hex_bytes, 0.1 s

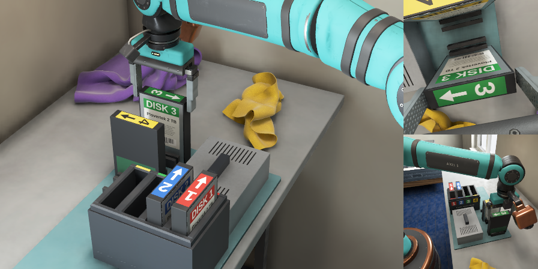R -72 690 1108, 0 100 0, -89 0 46, 110. Camera 839, 0 58 82, 100 0 0

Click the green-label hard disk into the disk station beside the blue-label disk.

8017FD81A800800800000
